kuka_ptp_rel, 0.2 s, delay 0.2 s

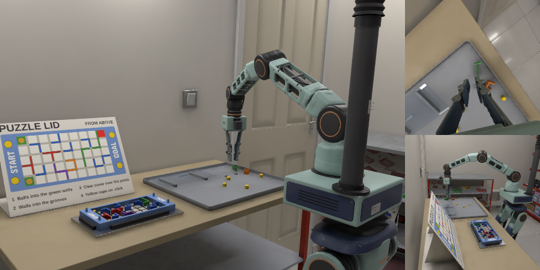R joints 9 58 -20 60 18 64 -4, 641 -207 76, -1 -1 -100, -39 -92 1, 18. Torso joints 422. Base. Camera -516 1041 459, 73 -67 -17, -67 -74 3

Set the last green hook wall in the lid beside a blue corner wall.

PTP_REL {A1 0.45, A2 1.24, A3 0.17, A4 -1.03, A5 0.11, A6 -0.25, A7 -0.11}
